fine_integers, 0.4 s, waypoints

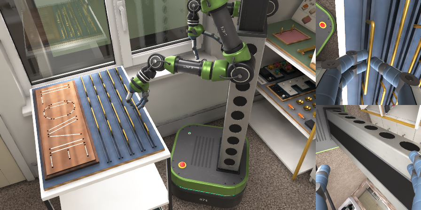R 65 -145 910, -65 27 -71, -76 -20 62, 126, tips 0 -75 146, 12 74 147, -12 74 147. L 341 277 839, 18 12 -98, 80 56 22, 1, tips 0 11 145, 12 -8 146, -12 -8 146. Base. Camera -48 1239 1754, 21 -72 -67, -97 -24 -5
6533,-14525,91039,19990,-18098,-10418,12610,0,-7487,14558,1151,7363,14674,-1152,7364,14674,34054,27720,83908,13938,26874,2921,139,0,1061,14459,1151,-783,14641,-1152,-792,14646,0,0,0

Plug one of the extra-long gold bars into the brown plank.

6539,-14544,91039,19991,-18099,-10417,12610,0,-7483,14560,1152,7360,14675,-1151,7360,14675,35250,29312,88372,12691,27573,2998,0,0,159,14061,1151,-43,14326,-1152,-49,14330,2,-4,0
